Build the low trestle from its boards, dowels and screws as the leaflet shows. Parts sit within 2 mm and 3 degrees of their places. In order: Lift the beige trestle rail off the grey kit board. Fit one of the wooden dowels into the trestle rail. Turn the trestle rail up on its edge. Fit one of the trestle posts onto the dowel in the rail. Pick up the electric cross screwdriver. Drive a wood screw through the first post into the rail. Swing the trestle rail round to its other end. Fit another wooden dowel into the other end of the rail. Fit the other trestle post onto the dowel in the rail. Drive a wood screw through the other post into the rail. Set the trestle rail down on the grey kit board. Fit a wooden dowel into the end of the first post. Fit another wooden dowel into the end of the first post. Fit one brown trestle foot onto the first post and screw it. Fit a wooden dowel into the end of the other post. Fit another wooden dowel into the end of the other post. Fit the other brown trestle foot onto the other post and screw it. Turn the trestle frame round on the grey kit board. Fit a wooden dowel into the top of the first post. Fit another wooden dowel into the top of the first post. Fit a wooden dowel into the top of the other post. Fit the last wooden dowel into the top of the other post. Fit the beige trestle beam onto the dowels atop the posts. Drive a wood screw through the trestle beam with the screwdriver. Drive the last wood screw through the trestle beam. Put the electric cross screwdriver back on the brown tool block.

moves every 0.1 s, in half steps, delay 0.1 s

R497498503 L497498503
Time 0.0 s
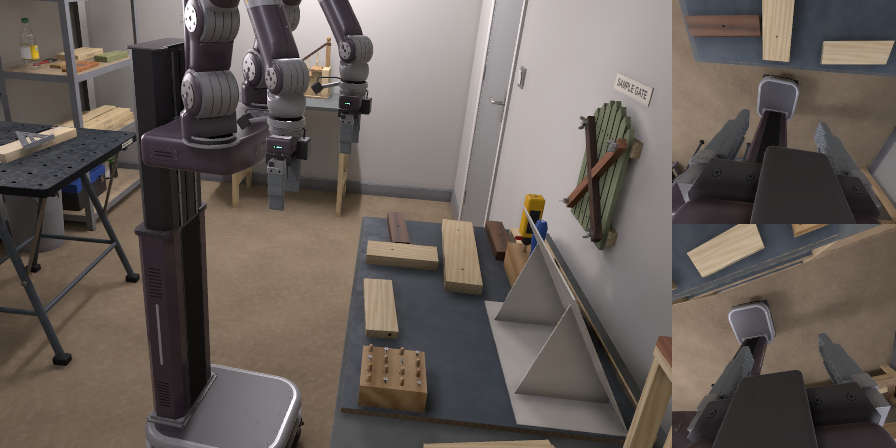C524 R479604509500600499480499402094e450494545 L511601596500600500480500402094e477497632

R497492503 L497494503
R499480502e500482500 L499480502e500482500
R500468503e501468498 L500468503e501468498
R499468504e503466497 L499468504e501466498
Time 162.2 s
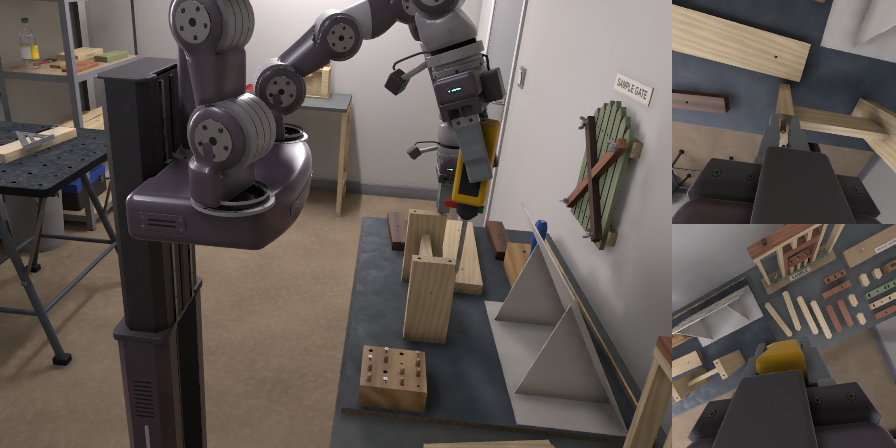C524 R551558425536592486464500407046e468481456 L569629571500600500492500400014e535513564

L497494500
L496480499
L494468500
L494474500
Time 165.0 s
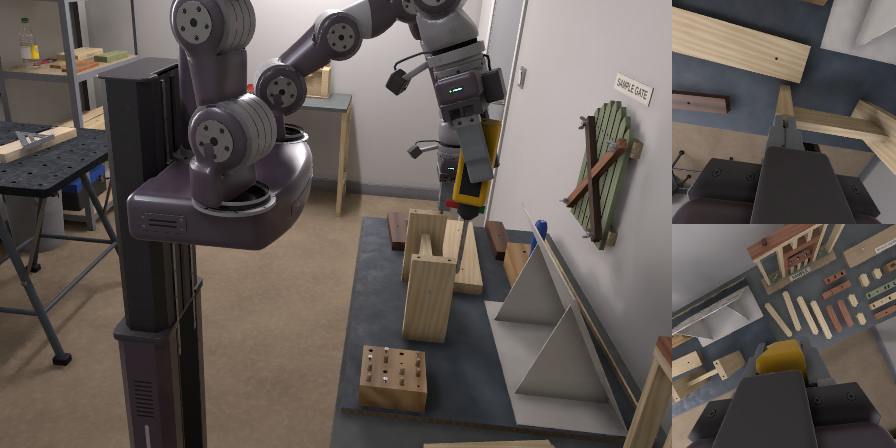C524 R551558425536592486464500407046e468481456 L570629571501600500492500400005e534512564

hold
L497498500500500500497
hold
R497498500
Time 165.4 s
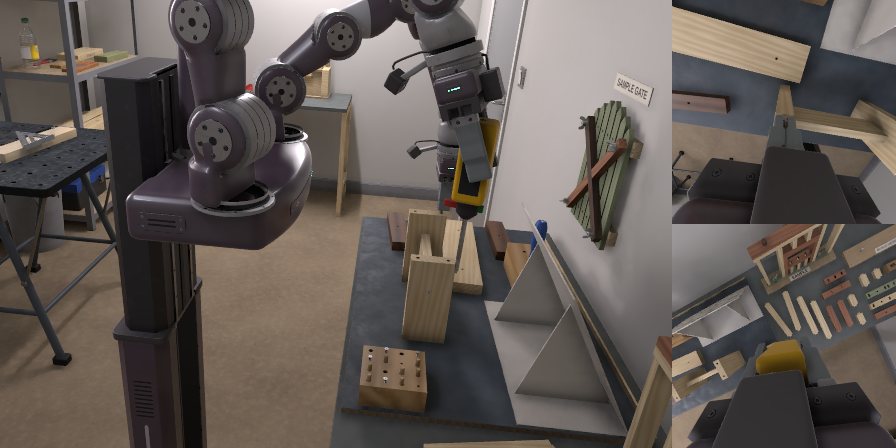C524 R550557425536592486464500407046e468481456 L570629571501600500492500400005e534512564

L497498500500500500510
L497498500500500500509
hold
hold
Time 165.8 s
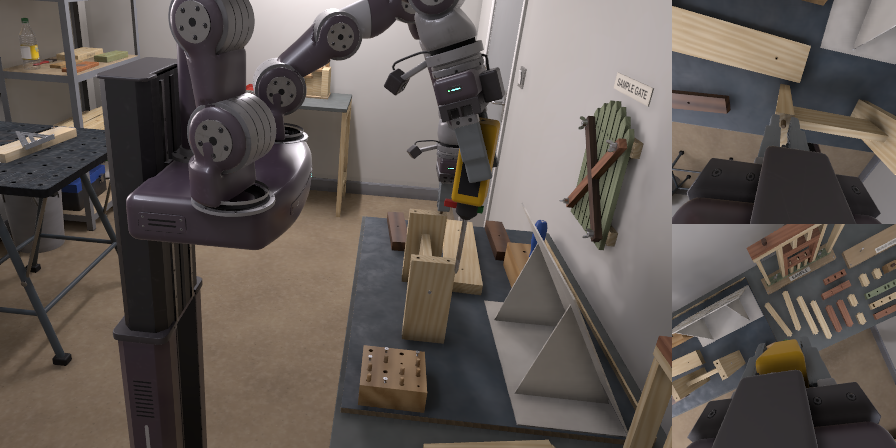C524 R550558425536592486464500407046e468481456 L570628571501600500492500400014e534512564

L496492499
L490476499
L482460481499508502500
L471452445499524502500
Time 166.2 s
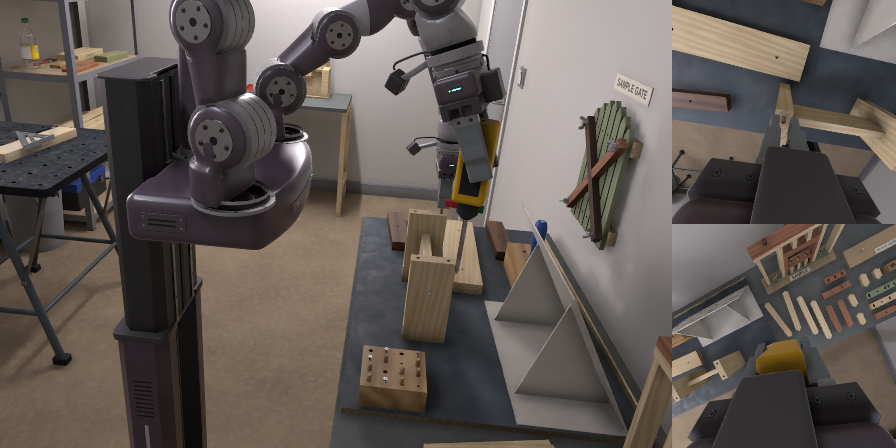C524 R551558425536592486464500407046e468481456 L569625571501600500491500400014e533510564

L462456410500538500500
L459468386500546500500
L461482375500550500503
L461494372499554502500
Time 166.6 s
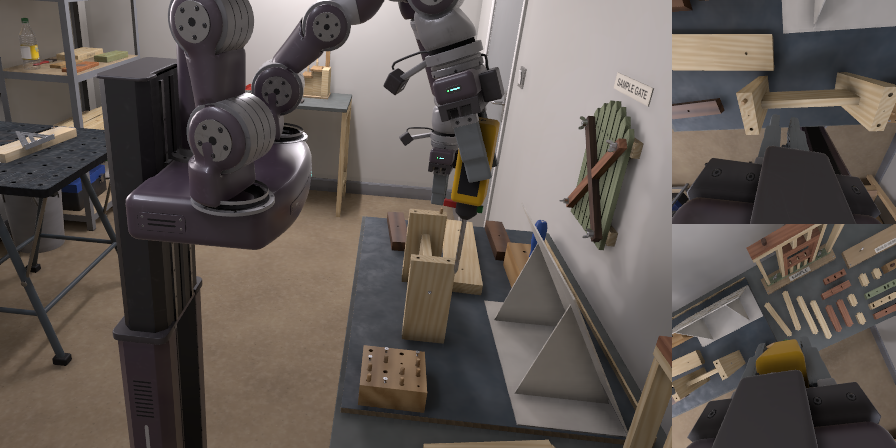C524 R550557425536592486464500407046e468481456 L562618551501600500464501407014e527502553

L461500372499554502500
L461504372499554502500
L461510372499554502500
L462516373499554502500
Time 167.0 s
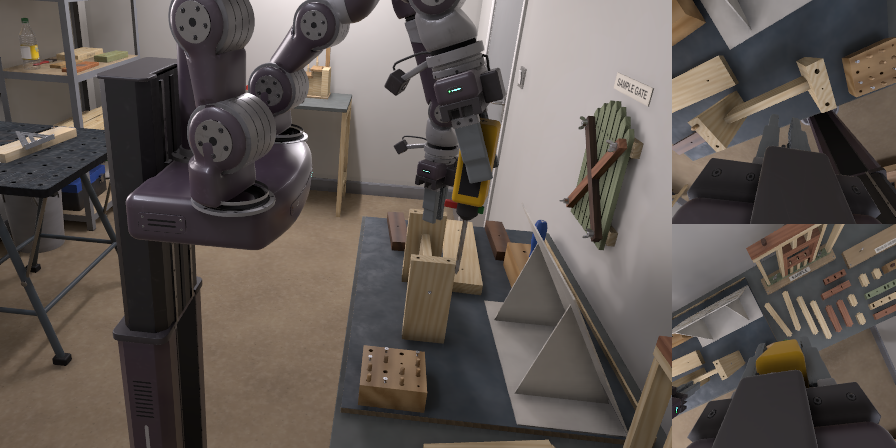C524 R551558425536592486464500407046e468481456 L555618524501600501431501427017e523500537

L462522373497554500503
L464530375497552500500
L465536376497552500500
L465544379497552500500
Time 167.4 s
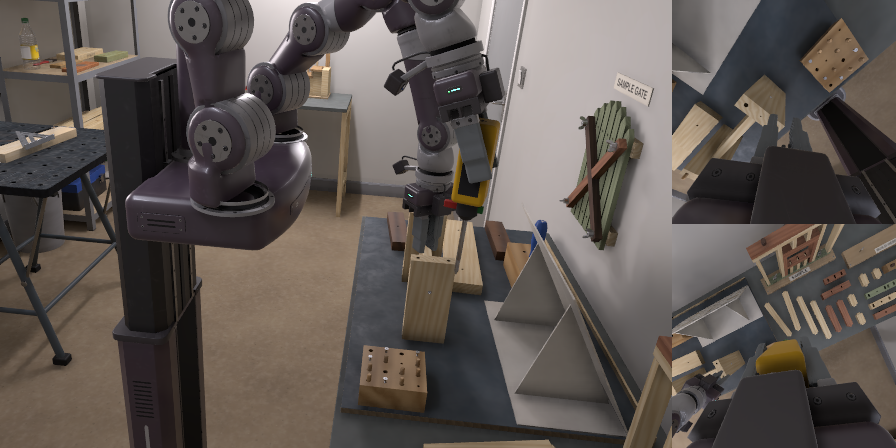C524 R550558425536592486464500407046e468481456 L548623498500600501409501458020e520505519

L466554385497550500500
L468566392497546500500
L470580404497540500500
L474594421497534500500
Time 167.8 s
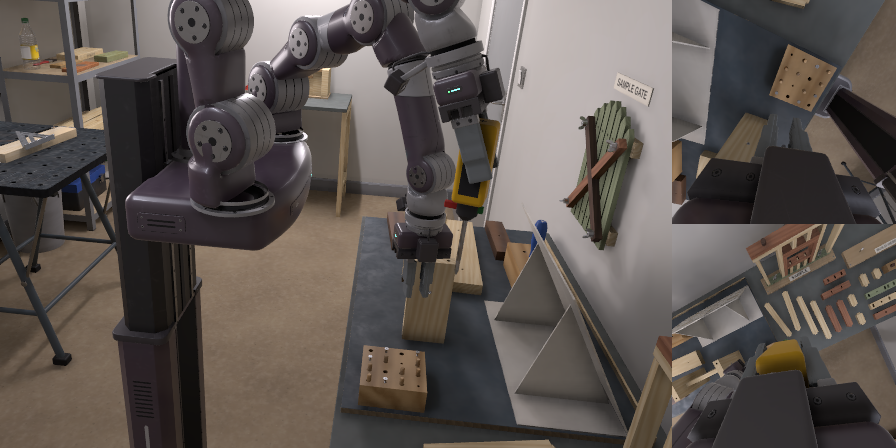C524 R550558425536592486464500407046e468481456 L542635474500600501400500491020e517517502

L481598443497526500500
L488596465497518500500
L490574484
L494538495
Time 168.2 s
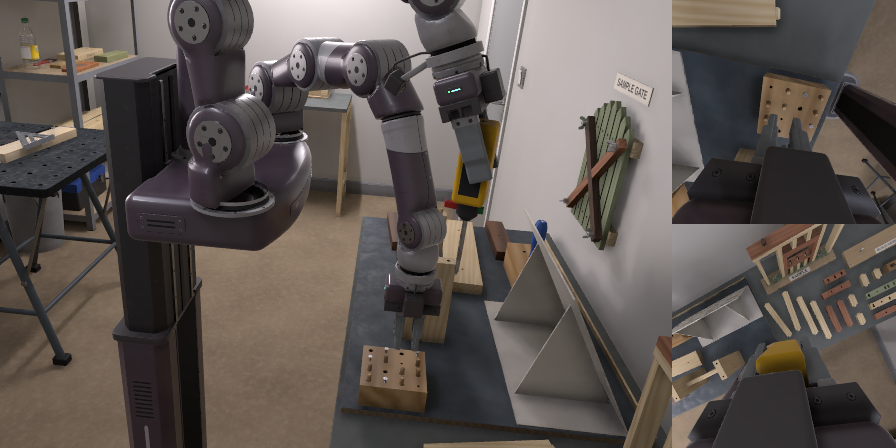C524 R550558425536592486464500407046e468481456 L539655463500600501400499508020e517536491

L497510500498502499500
hold
L499500502498500499500
hold
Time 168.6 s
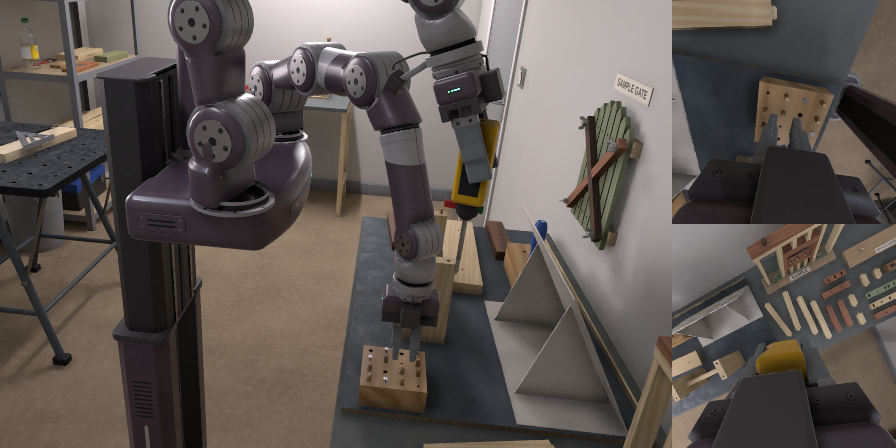C524 R550558425536592486464500407046e468481456 L538658463500600500400500509020e517541490

hold
L499518504
L500536506
L499538504
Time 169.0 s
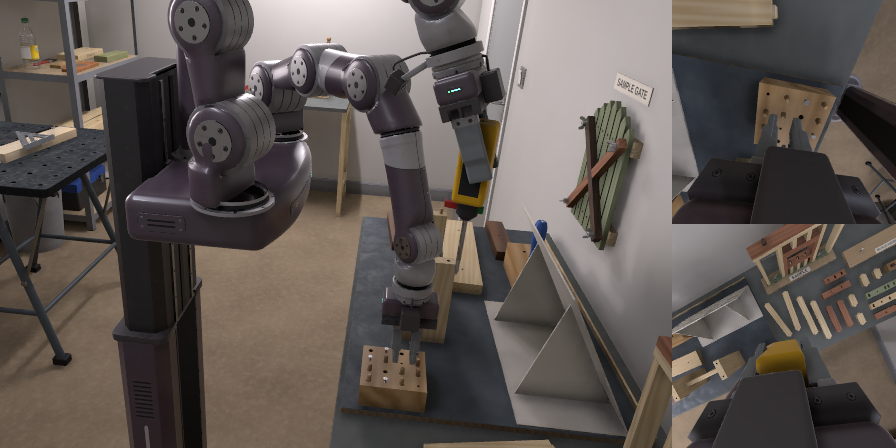C524 R550558425536592486464500407046e468481456 L539661463500600500400500509020e517542490

L497526503
L497522503
L499518502
L497510503
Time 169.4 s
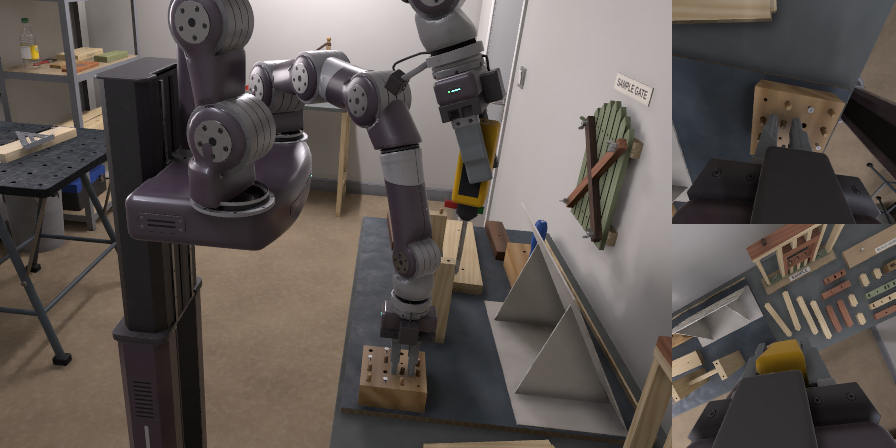C524 R550558425536592486464500407046e468481456 L539667463500600500400500509020e518549489

L499502502
L499500502500500500480
hold
hold
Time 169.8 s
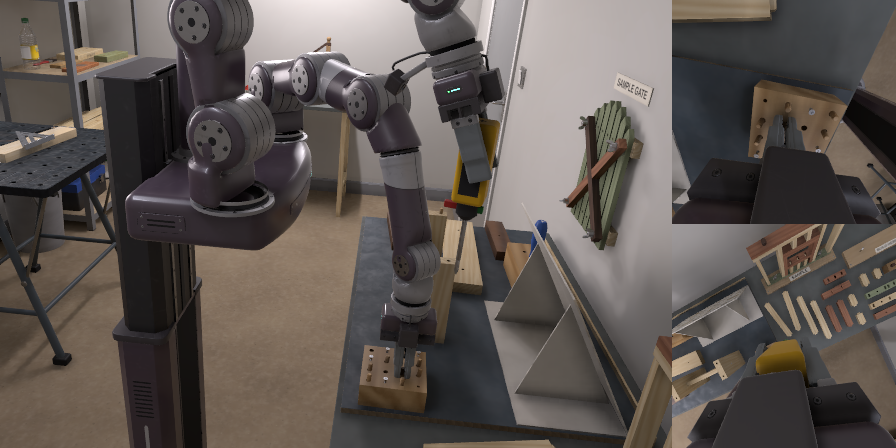C524 R550558425536592486464500407046e468481456 L539668463500600500400500509006e518550489

hold
hold
hold
L500486503
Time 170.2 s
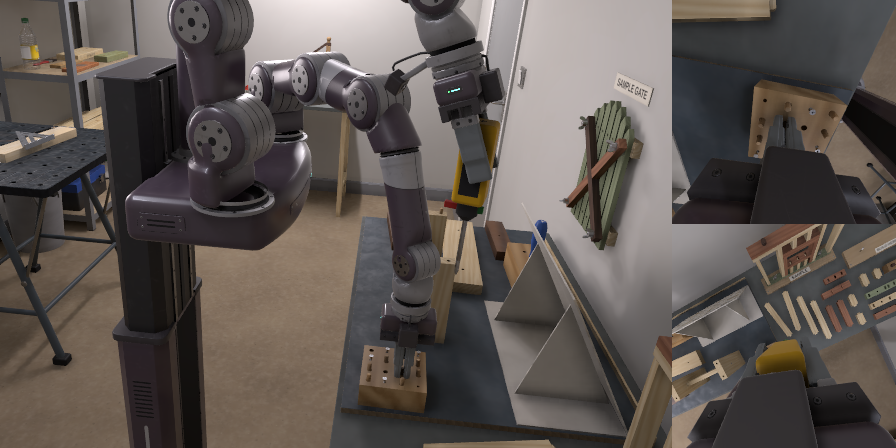C524 R550558425536592486464500407046e468481456 L539668463500600500400500509006e518550489

L499468504
L499440504
L498418511500496500500
L502398525500490500500
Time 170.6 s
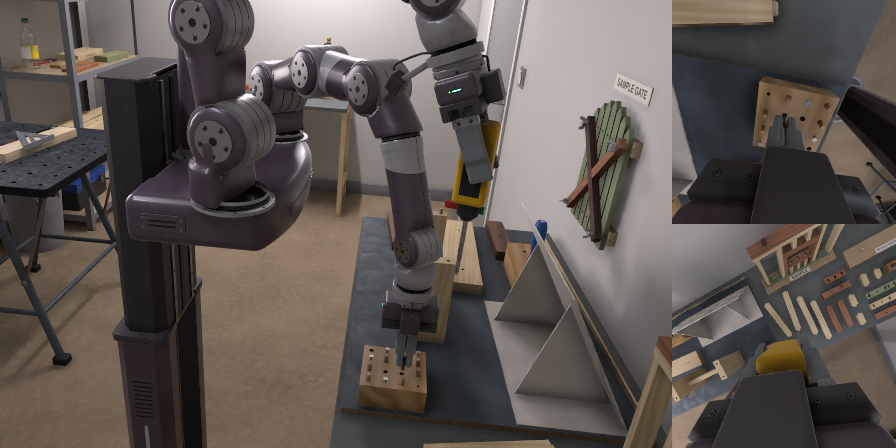C524 R551558425536592486464500407046e468481456 L539659463501600500400501509006e518544490

L504390541502484501500
L508394560502476501500
L510404576502470501500
L514416593502462501500
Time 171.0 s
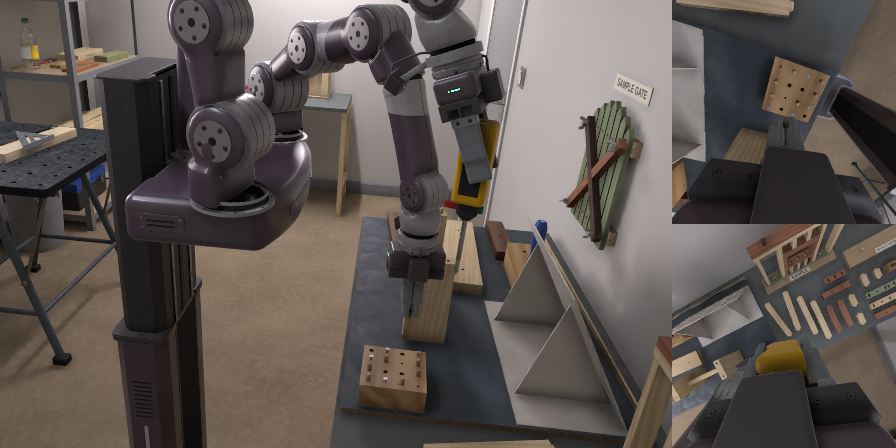C524 R550558425536592486464500407046e468481456 L540638473501600499400501495006e516523498

L514428605502458501500
L514444614502454501500
Re500502500 L516454618502452501500e512446572
L518464622503450500500
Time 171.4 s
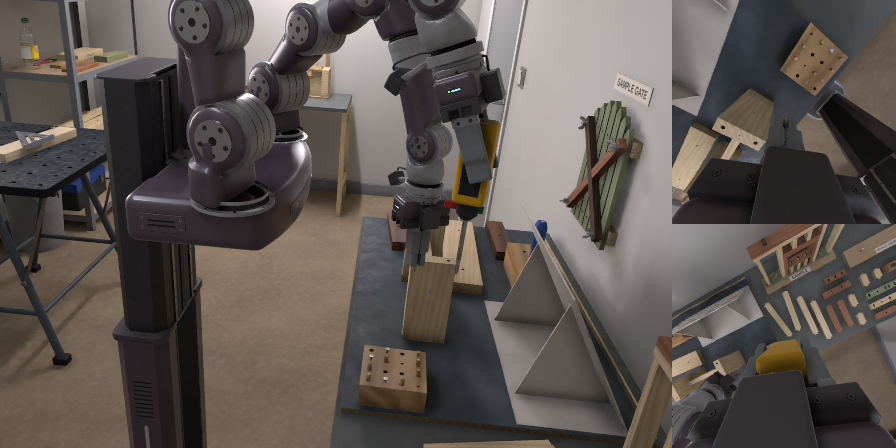C524 R550558425536592486464500407046e468481456 L543624494500600499406500465006e517507513

L516472624503450500500
L515480628502448501500
L515484628502448501500
L517488629503448500500
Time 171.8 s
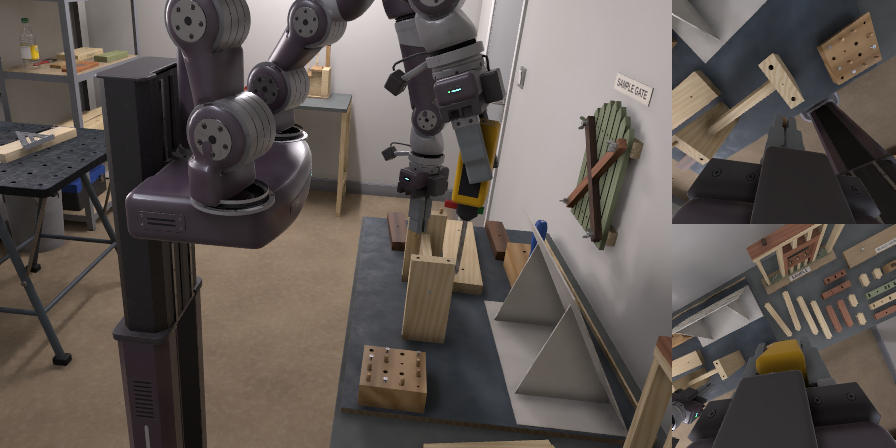C524 R550558425536592486464500407046e468481456 L547619520500600498425499434006e519500529

L517494629503448500500
L515498628503448500500
L515502628503448500500
L515504625503450500500
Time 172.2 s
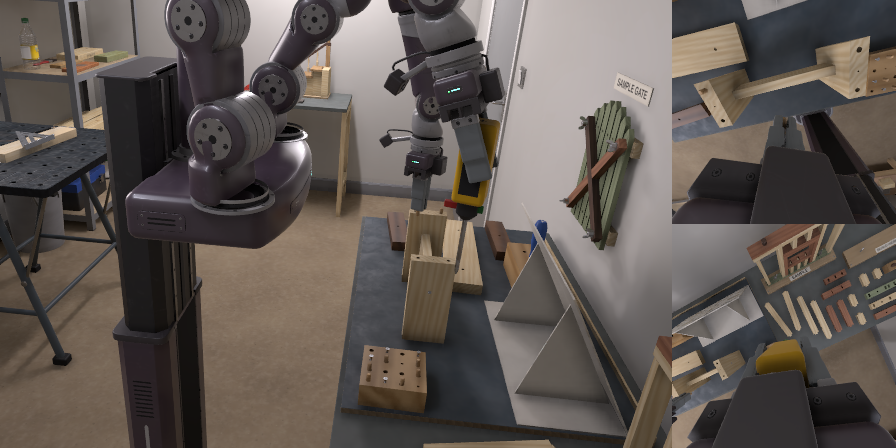C524 R550558425536592486464500407046e468481456 L550618546500600499454499411006e522498546

L515506620503452500500
L511508600503460500500
L506508575503470500500
L504504546503482500500
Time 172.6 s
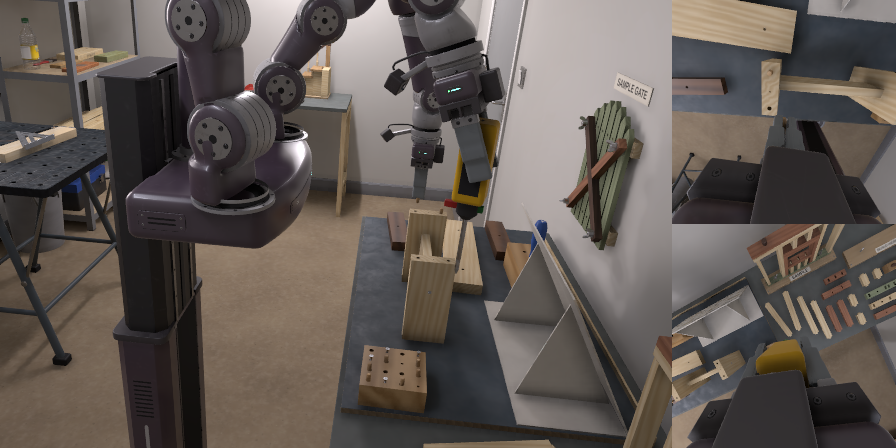C524 R550558425536592486464500407046e468481456 L553620568500600499484499401006e523500561

L502500525501490498500
hold
L497498503500498500500
hold
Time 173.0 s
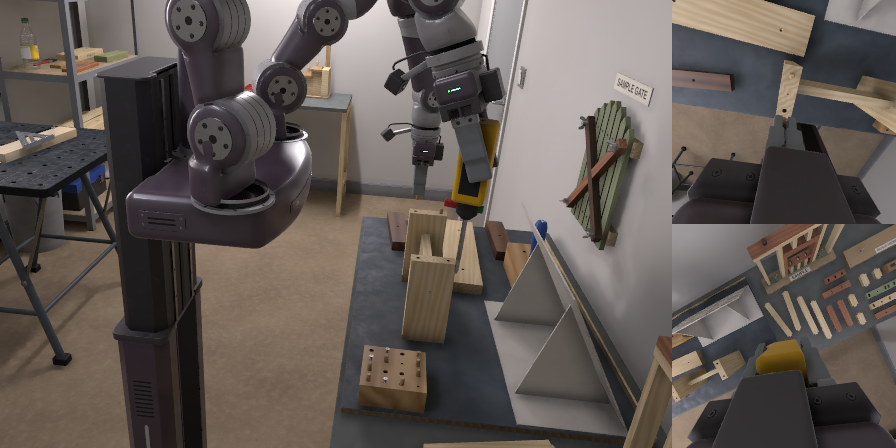C524 R550558425536592486464500407046e468481456 L554620573501600500490500400006e524501565

L499500502
hold
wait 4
L496498499
hold
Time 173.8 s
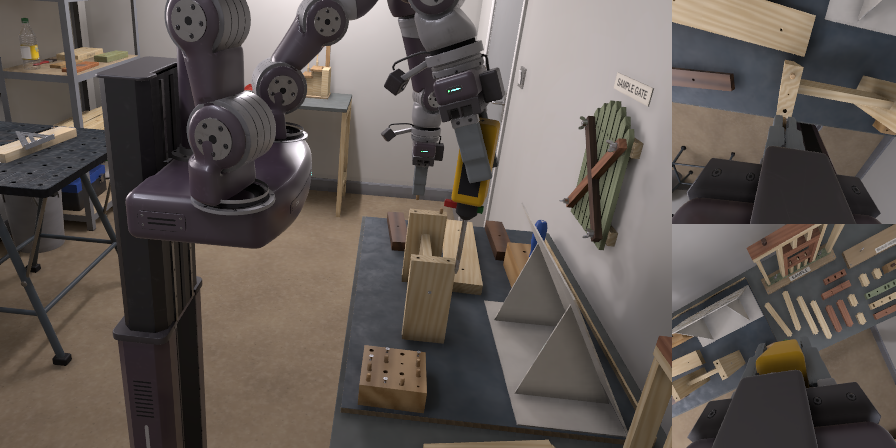C524 R550558425536592486464500407046e468481456 L554620573500600500491500400006e524501565

hold
hold
L498522499
L497542497
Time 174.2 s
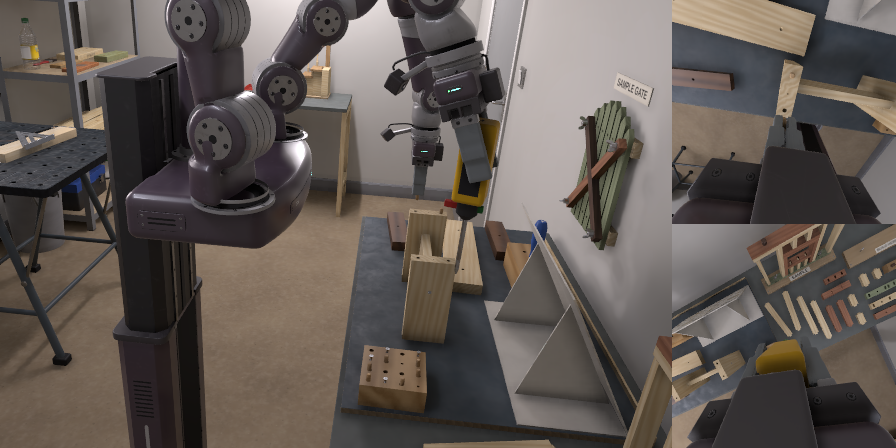C524 R550558425536592486464500407046e468481456 L554621573500600500491500400006e524501565

L497540497
L497524500
L497516500
L496514499
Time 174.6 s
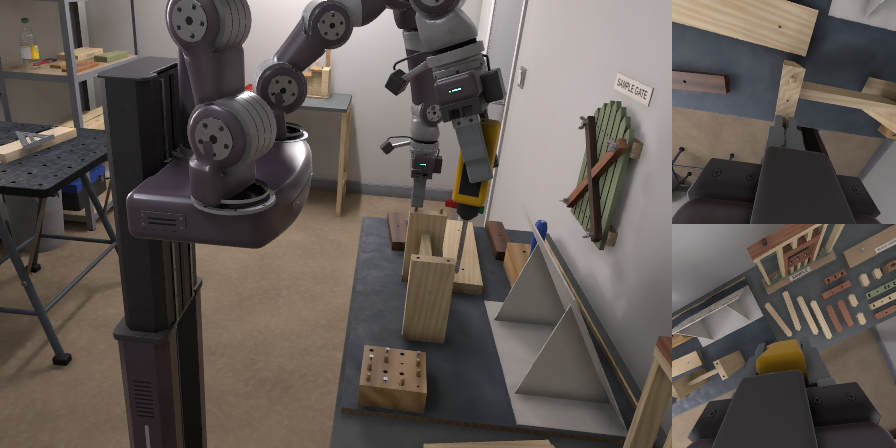C524 R551558425536592486464500407046e468481456 L554628572500600500491500400006e528506566

hold
hold
hold
L497502500502500501500
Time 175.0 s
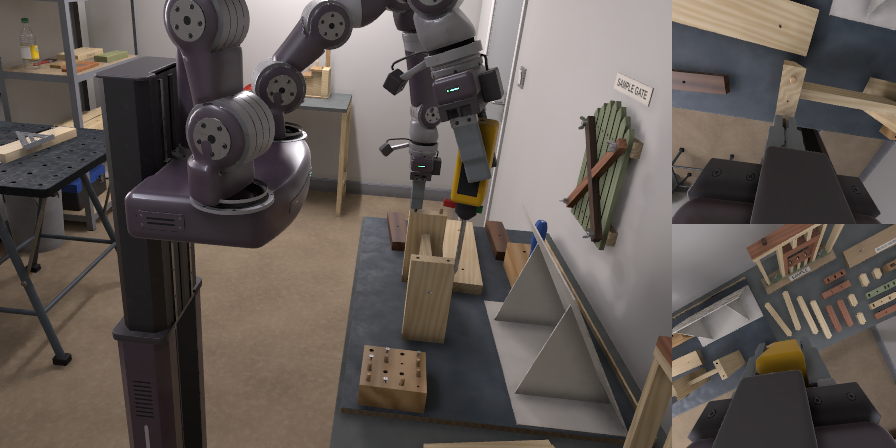C524 R550558425536592486464500407046e468481456 L553629572500600500491500400006e529507566

L497498500502500501510
L498498499500500500508
hold
hold
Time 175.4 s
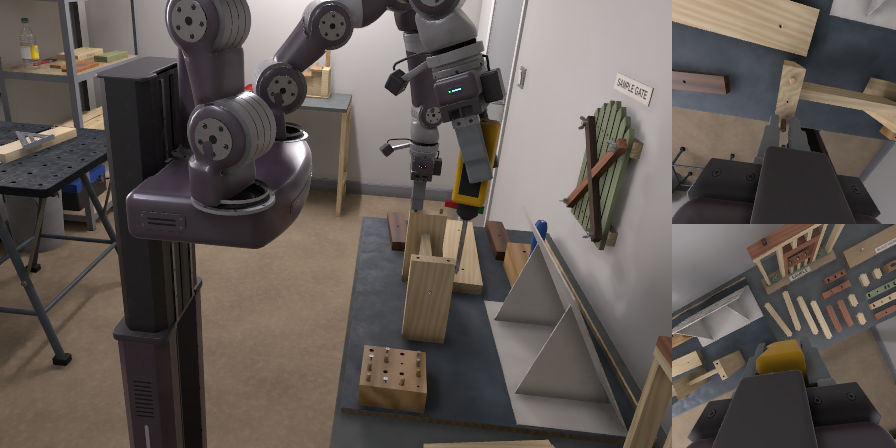C524 R551558425536592486464500407046e468481456 L554629572500600500491500400014e529507566

L496494502
L497480500
L497468500
L497474500
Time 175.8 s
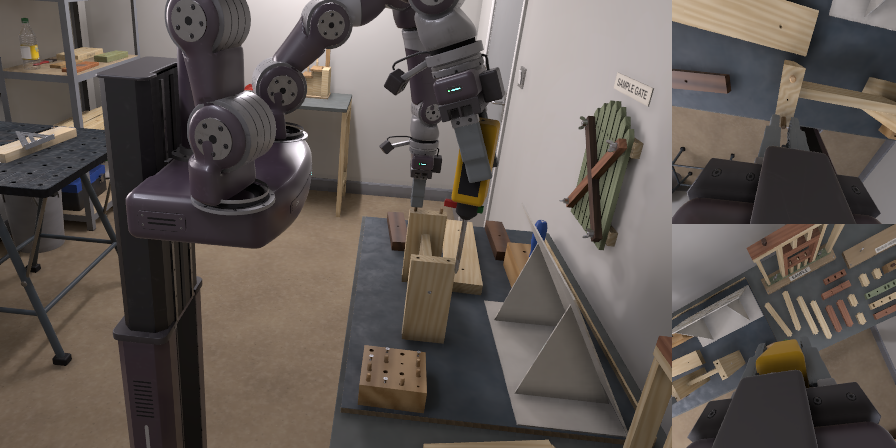C524 R550558425536592486464500407046e468481456 L553627572500600500491500400014e528506566

hold
hold
L500498500500500500486
hold
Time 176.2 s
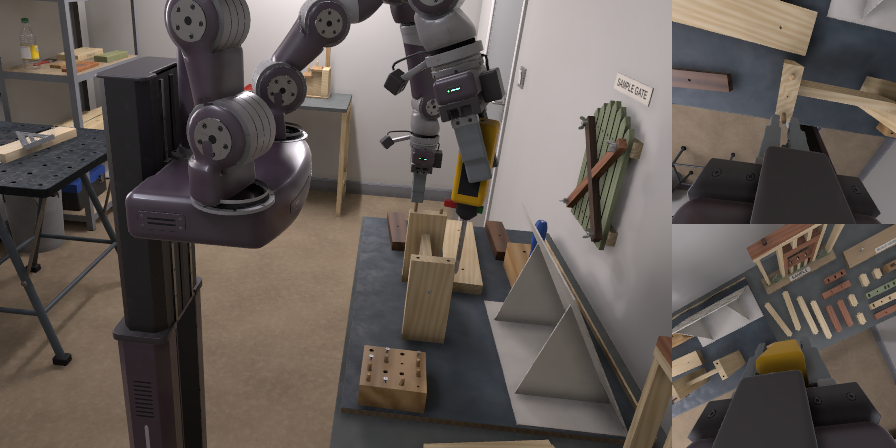C524 R550558425536592486464500407046e468481456 L553624572500600500491500400011e526504565

hold
hold
L497500500
L497506500
L497512500
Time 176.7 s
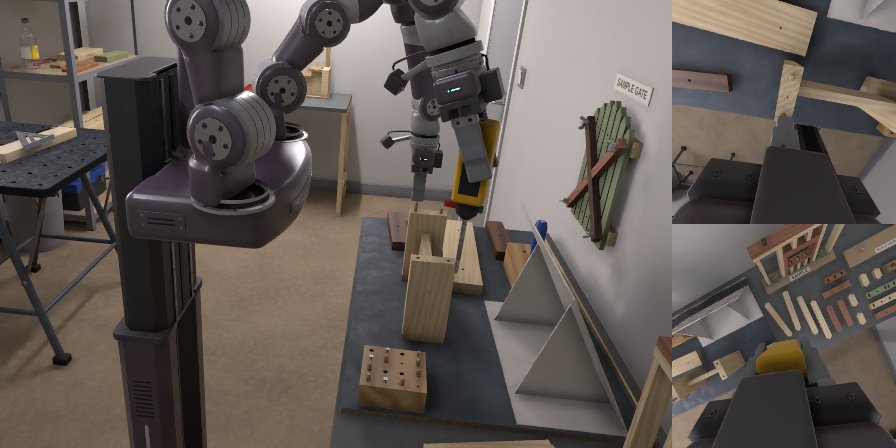C524 R550558425536592486464500407046e468481456 L553625572500600500491500400000e526504565

L497516500
L497518500
L497524500
L497528500
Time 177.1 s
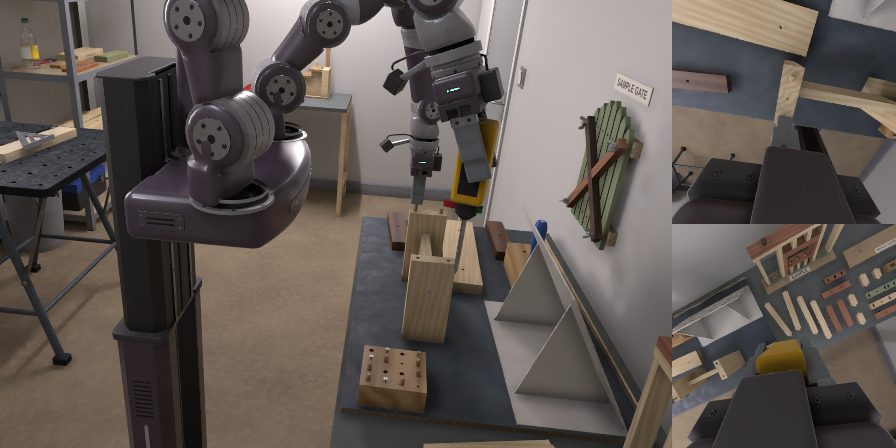C524 R550557425536592486464500407046e468481456 L553627572501600501491501400000e528506566

L497532500
L497534500
L497532500
hold
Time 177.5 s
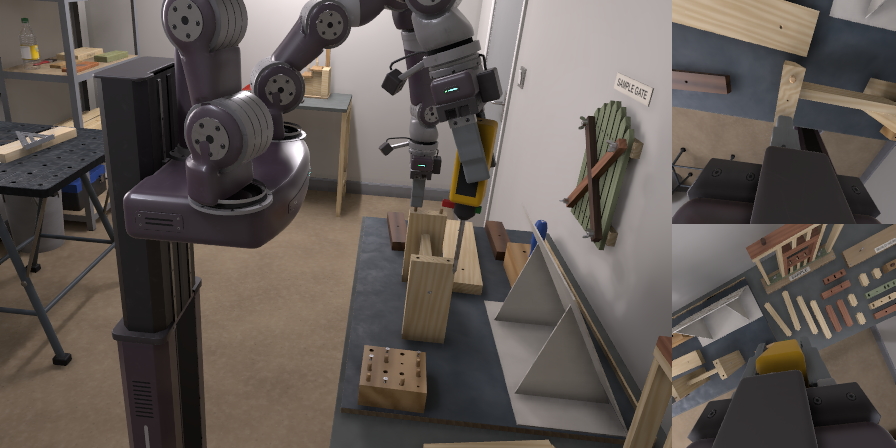C524 R549557425536592486464500407046e468481456 L553628572501600501491501400000e529507566

L505502504500500500510
L505502504500500500505
hold
hold
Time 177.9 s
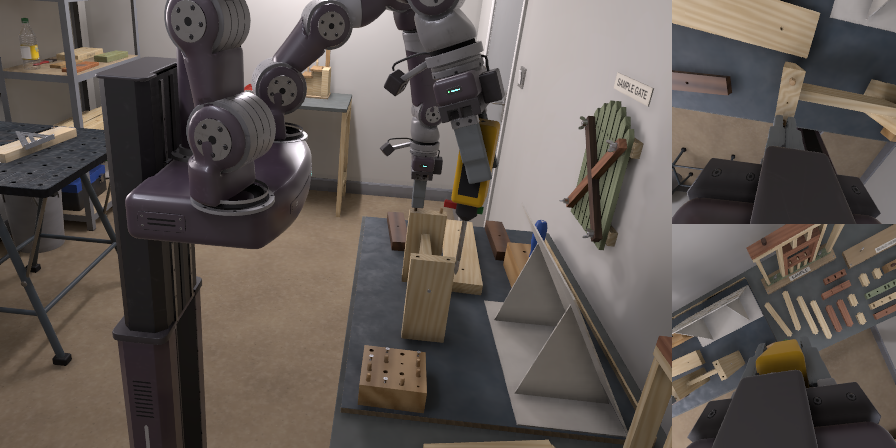C524 R551558425536592486464500407046e468481456 L554628573501600501491501400005e529507566

hold
L497500500500500500497
R497498500
L497500500500500500510
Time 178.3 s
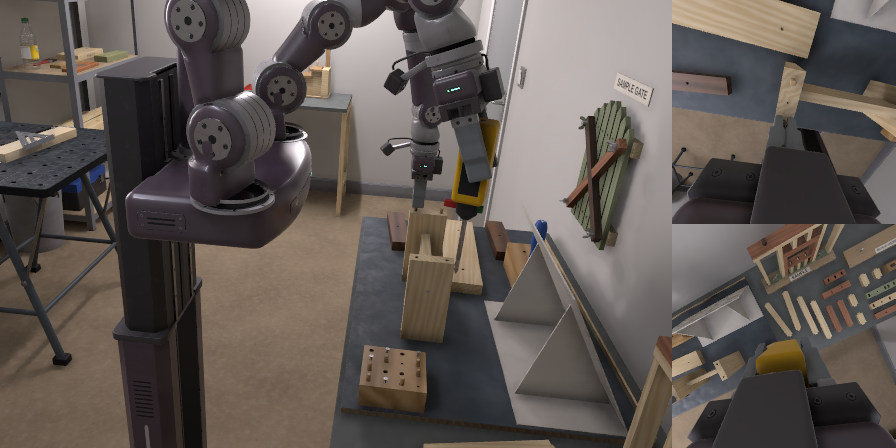C524 R550557425536592486464500407046e468481456 L554628573501600501491501400005e529507566

L497500500500500500509
hold
hold
L496494499
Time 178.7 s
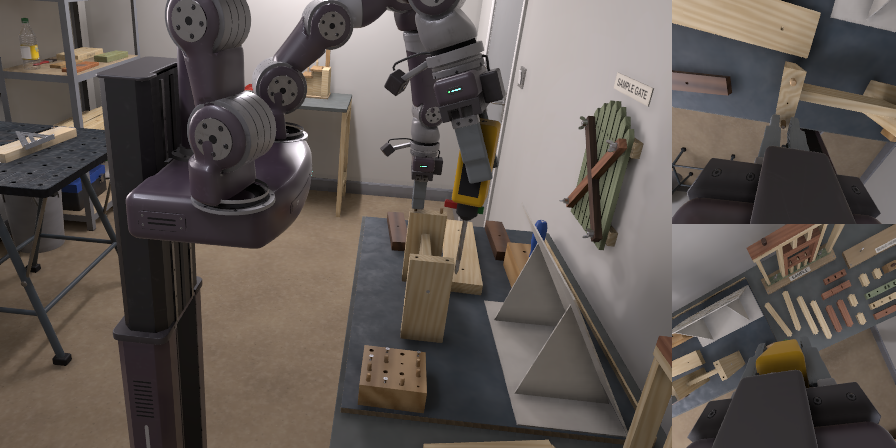C524 R551558425536592486464500407046e468481456 L554629573501600501491501400014e529507566

L494480498497500500500
L494466500497496500503
L503454521499482502500
L514456544499464502511
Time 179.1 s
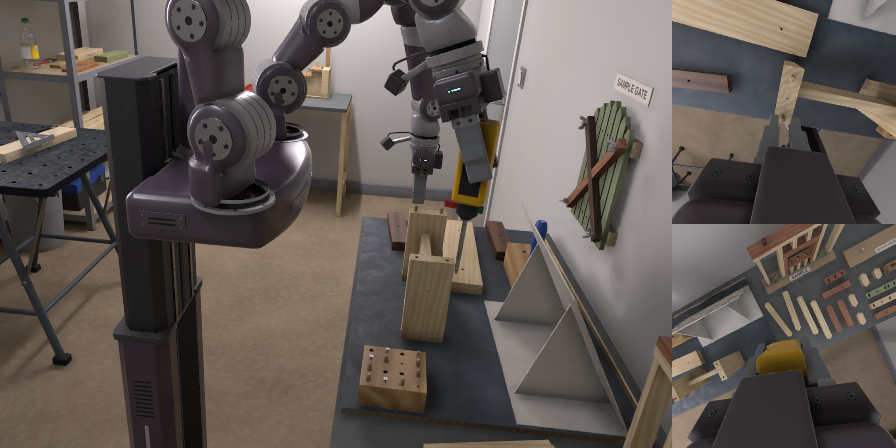C524 R550558425536592486464500407046e468481456 L554624573501600500493500400017e527504566

L527482566499450502500
L532518582500442500512
L530542590500438500500
L524554593500438500511
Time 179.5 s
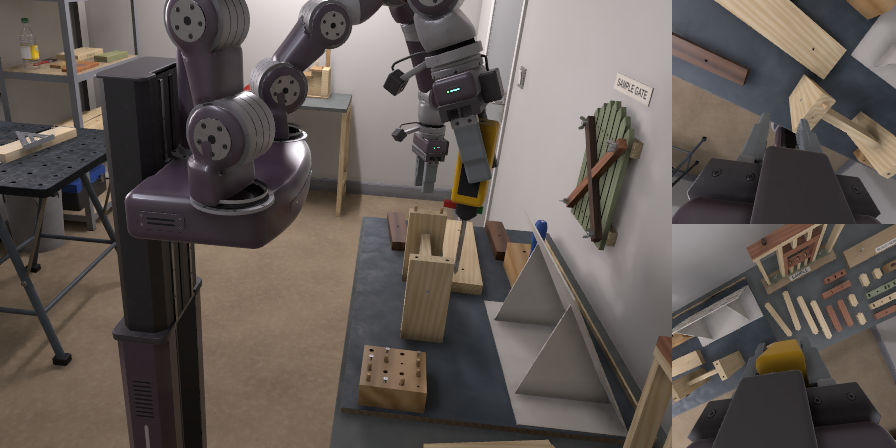C524 R550558425536592486464500407046e468481456 L559623587500600499530499405040e526505573

L515560595501438498500
L506566596503438500511
L499572595503438500500
L495576594501438498506
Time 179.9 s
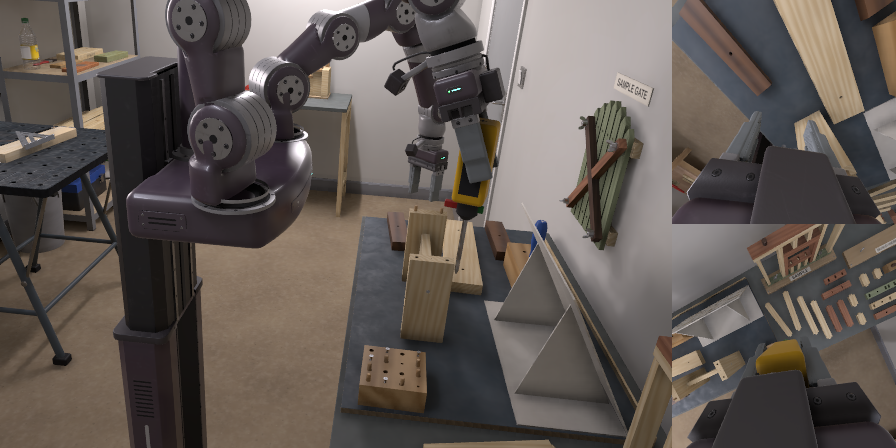C524 R550558425536592486464500407046e468481456 L563636608499600499569500427062e530519587

L485580593501436498500
L477582592503438500500
L470582588503440500500
L467578580503444500500
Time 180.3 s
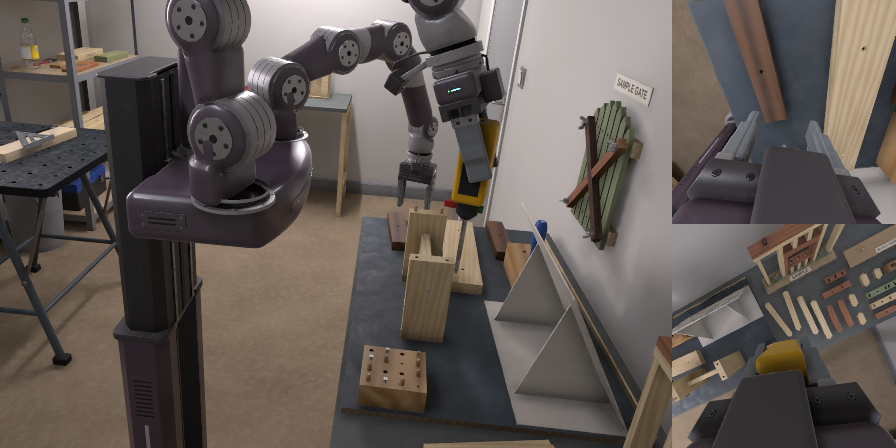C524 R550558426536592486464500407046e468481456 L560653627499600498594500465068e530537600

L466568569504450498500
L469556553503460497500
L479532530501476498500
L492512509
